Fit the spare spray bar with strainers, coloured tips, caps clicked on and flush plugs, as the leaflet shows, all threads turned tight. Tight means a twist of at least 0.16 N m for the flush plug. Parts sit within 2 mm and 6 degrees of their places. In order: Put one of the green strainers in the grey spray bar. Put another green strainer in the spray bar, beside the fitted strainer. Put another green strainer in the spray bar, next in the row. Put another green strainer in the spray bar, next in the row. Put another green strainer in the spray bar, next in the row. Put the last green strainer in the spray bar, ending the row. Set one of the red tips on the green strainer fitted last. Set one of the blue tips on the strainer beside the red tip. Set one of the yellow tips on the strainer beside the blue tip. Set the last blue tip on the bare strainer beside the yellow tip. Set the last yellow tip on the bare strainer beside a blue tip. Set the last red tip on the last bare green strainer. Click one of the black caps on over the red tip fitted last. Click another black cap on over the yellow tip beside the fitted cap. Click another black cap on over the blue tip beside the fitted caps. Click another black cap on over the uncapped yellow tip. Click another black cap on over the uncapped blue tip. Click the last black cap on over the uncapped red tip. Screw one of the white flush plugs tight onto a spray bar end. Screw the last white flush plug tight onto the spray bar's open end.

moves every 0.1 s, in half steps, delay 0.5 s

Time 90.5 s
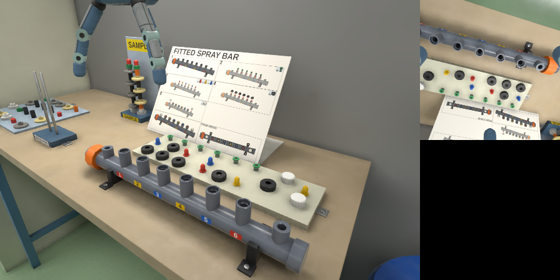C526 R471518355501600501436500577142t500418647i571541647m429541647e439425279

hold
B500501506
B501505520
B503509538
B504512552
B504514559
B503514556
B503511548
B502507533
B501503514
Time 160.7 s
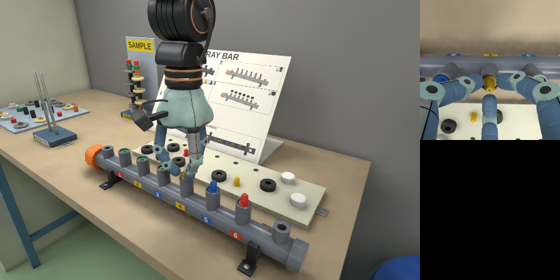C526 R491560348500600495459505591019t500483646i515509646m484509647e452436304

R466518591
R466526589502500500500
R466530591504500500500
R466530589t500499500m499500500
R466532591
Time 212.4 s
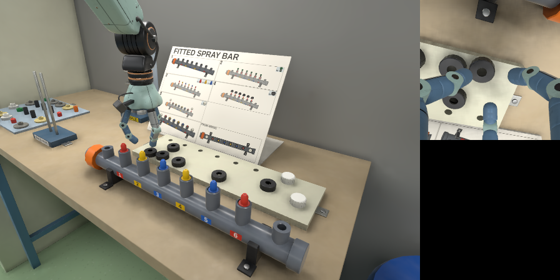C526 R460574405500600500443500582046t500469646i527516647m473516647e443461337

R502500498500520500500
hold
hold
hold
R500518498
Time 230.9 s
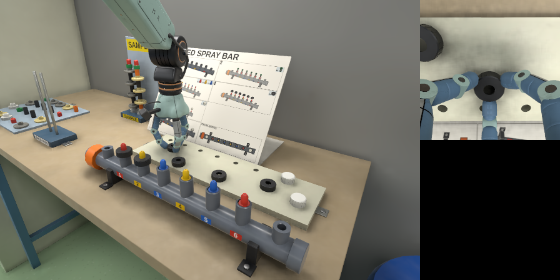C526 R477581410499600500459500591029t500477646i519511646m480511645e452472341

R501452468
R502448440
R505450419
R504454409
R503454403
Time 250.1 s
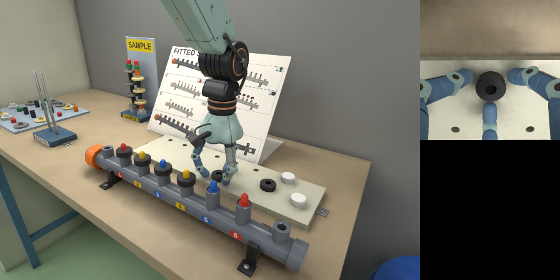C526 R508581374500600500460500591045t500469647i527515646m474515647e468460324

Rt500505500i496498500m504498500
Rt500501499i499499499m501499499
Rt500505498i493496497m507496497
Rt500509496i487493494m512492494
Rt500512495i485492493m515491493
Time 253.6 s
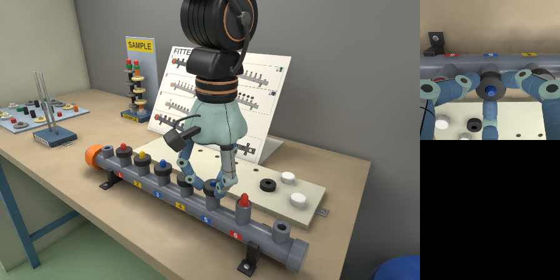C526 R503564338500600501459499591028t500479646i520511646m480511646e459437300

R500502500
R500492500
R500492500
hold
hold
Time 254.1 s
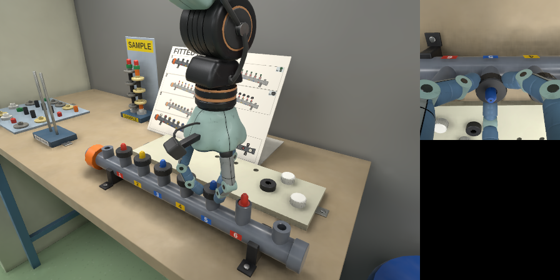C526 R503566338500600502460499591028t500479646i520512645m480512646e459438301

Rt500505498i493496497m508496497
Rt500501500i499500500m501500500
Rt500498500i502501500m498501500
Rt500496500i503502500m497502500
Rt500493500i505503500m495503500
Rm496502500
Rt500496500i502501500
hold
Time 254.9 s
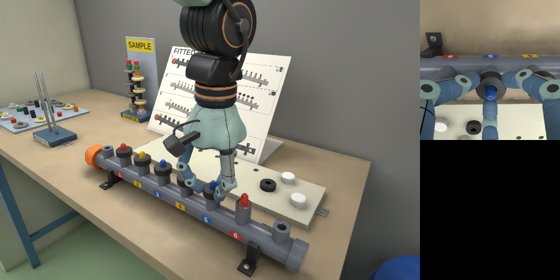C526 R503565338500600502459499591031t500478647i521512646m479512647e459437300

R500488500
R500468500
R515462513500498500500
R541472534
R561496553498496500500t500499500i501501500m499500500
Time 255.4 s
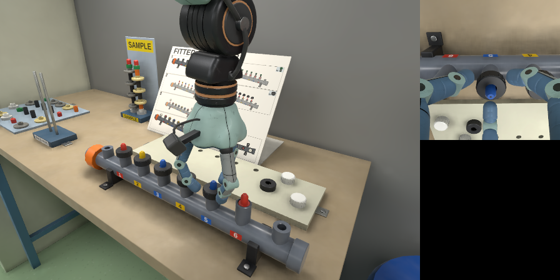C526 R503564338500600502459499591043t500471646i526515646m475515647e459437300

R568520560498494500500
R568540560500494500500m499501500
R568548558500496500500
R567548556500496500500
R561546555502496498500
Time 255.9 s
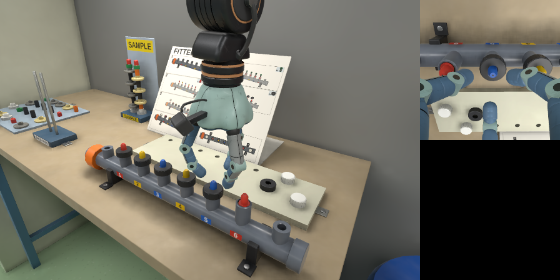C526 R509557343500600501458499591043t500470646i526515646m474515647e461439302

R552540545502496498500
R539530535500494498500
R524518520
hold
R502502502
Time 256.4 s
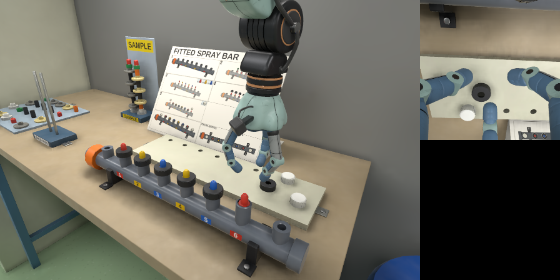C526 R527568359499600500454500589045t500470646i526516646m473516647e475457314

hold
R500500500
R500508500
R500524498
R500532498
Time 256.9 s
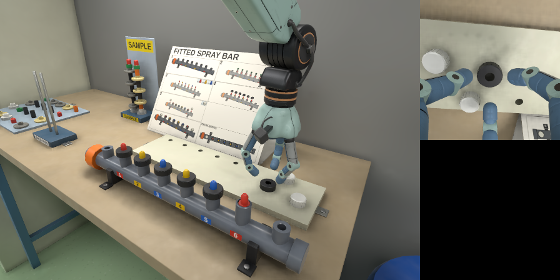C526 R535574365500600500451500587045t500469646i526516646m473516647e479465318

R500532500
R500522500
hold
hold
R500500500t500505500i496498500m504497500
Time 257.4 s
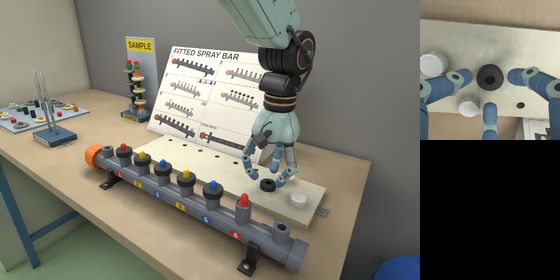C526 R535578365500600500452500587045t500469646i526516646m473516647e480467319

hold
Rt500505500i496498500m505497500
Rt500505500i496498500m505497500
Rt500505500i497498500m505497500
Rt500505500i497497500m505497500
Rt500501499i498498499m503498498
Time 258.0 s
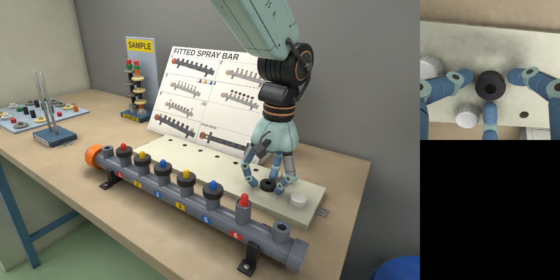C526 R535581365500600500452500587041t500472646i525515646m475514647e481468319

Rt500506498i492495497m509495496
Rt500510495i487492494m514492493
Rt500512495i485492493m515492493
hold
Rm514492493
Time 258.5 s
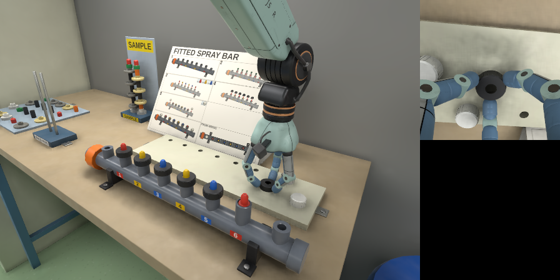C526 R535581365500600500452500587031t500478647i521513647m480512647e481468319

hold
hold
R500484498
R497464494
R486448475500502500500
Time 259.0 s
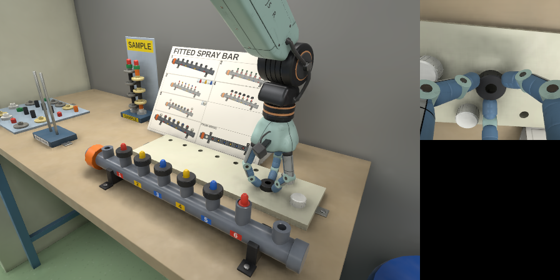C526 R535581365500600500452500587028t500479646i520512646m481511646e481468319

R474440452500504500500
R464436435500504500500
R459438427500504502500
R459440423498504502500
R459444423498504500500
R459454425498504500500
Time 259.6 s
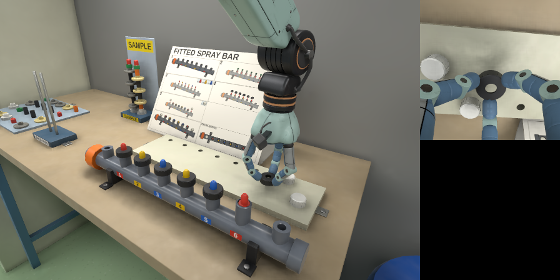C526 R533572362500600500452500588028t500479646i520512646m481511646e477459314

R459466427498504502500
R468484441498504502500
R478496456498504502500
R488500477
R495500492498502500500
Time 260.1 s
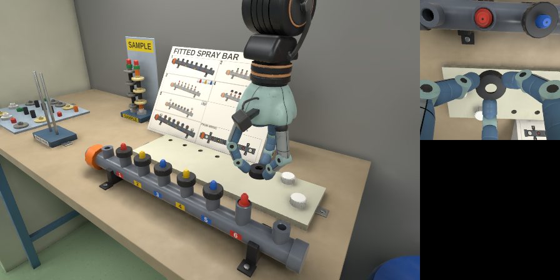C526 R522556342501600501456500590028t500479646i520512646m481511646e464440300

hold
hold
R504516500500500504500
R504532500501500508500
R504536502
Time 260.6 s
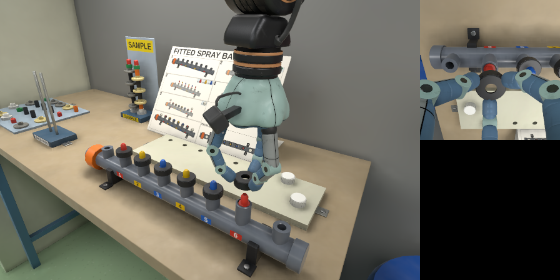C526 R515553330500600500459500591028t500479646i520512646m481511646e459435294

R502532500
R498528500
R498526500
R500522500
R500518500
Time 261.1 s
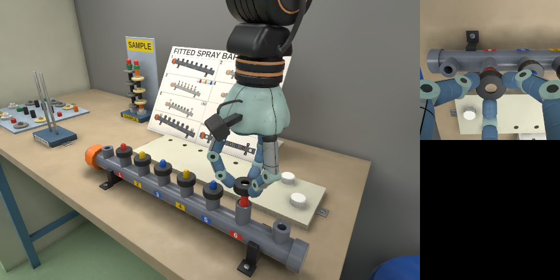C526 R516558330497600500459499591028t500479646i520512646m481511646e463438296

R500516500
R500520500
R500518500
R500512500
R500502500
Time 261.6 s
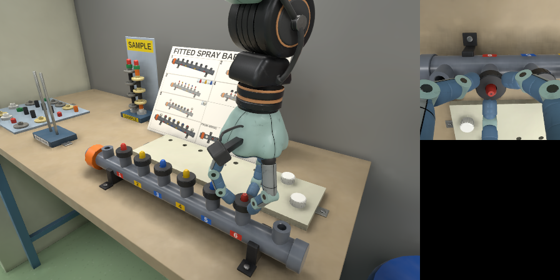C526 R516565330497600500459499591028t500479646i520512646m481511646e466440298

R500492500
R500492500
Rt500509496i489493495m512493494
Rt500510496i487492494m514492493
Rm515492493
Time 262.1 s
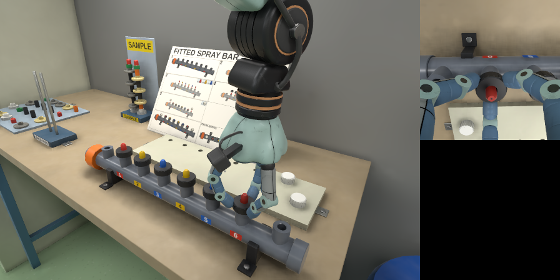C526 R516566330497600500459499591028t500479646i521512646m481511646e466441298

Rt500508497i490494496m511494495
Rt500503499i496498499m504498499
Rt500499500i501501500m499501500
Rt500497500i502502500m497502500
Rt500495499i504502499m496502499
Rt500494500i505503500m494503500
Ri503501500m496502500
hold
R500496500m499501500
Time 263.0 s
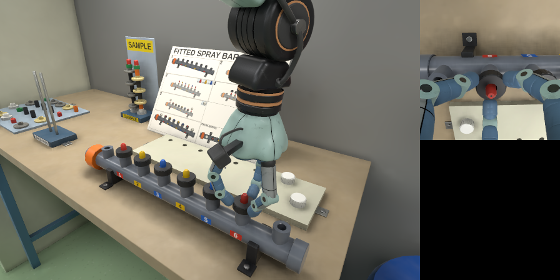C526 R516564330497600500459499591032t500477646i522513646m479512647e466440298

R500480500t500499500
R506464503
R528462520
R552474537500500500500
R569496548500500498500t500504499i496498499m505497499
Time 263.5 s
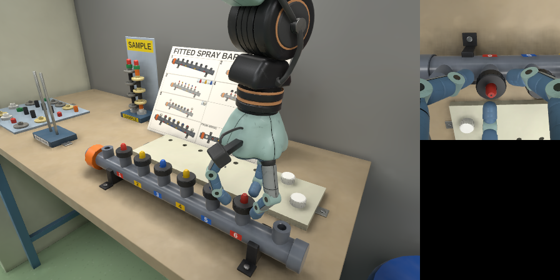C526 R516564330497600500459499591043t500471646i526515646m475515646e466440298

R575516553t500499500i501500500m500500501
R573536552t500503499i496498499m504497499
R567548548502500498500t500499501i501501501m499501501
R560554543502500496500
R554552539t500499501
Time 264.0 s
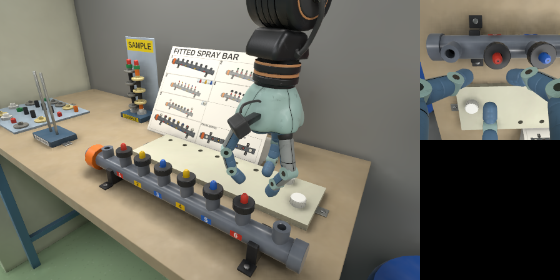C526 R526557337497600500459499591042t500471646i525514646m475515646e468443300

R541540530m499500500
R528528520502500496500
R515516509
R504506502500500498500
hold
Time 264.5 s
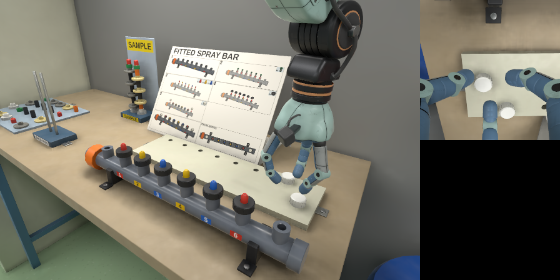C526 R543569349498600500459500591041t500471647i525514647m476514647e482461309

hold
R500518498
R500534498
R500538498
R498530500
R498516500
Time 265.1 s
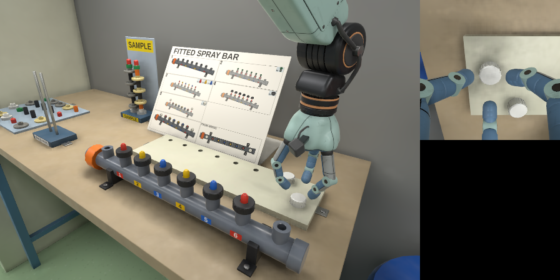C526 R547573352500600500459500591041t500471647i525515647m475514647e485466311

R500506500
hold
Rt500506500i496497500m505497500
hold
Rt500506500i496497500m505497500
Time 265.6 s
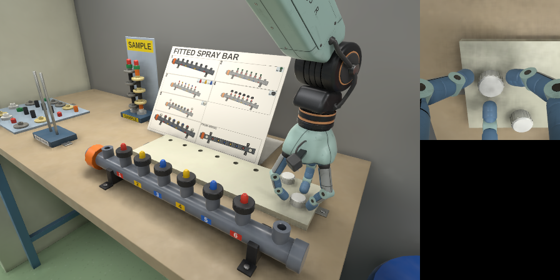C526 R547580352500600500459500591041t500471647i525515647m475514647e487469312

Rt500506500i495498500m505497500
Rt500506500i495498500m505497500
Rt500503500i495498500m505497500
Rt500503498i496497498m505498498
Rt500506496i492495495m509495495
